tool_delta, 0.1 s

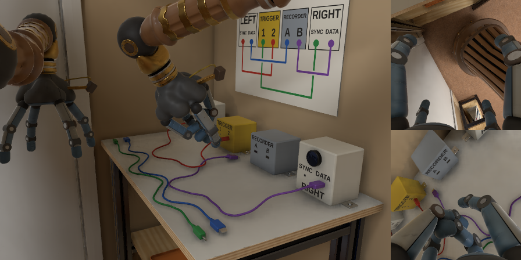R 33 235 776, 52 82 25, -73 58 -37, 0, tips 0 19 148, 20 0 179, 0 -24 109, -20 0 179. L -354 266 805, 6 99 -15, 77 -14 -62, 195, tips 0 110 179, 110 0 179, 0 -110 179, -110 0 179. Base. Camera 1127, 0 26 96, 100 0 0

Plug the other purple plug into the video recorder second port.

R470486528500499500500t500504496i501500500m500499503r500500500 L500500500 B500500500
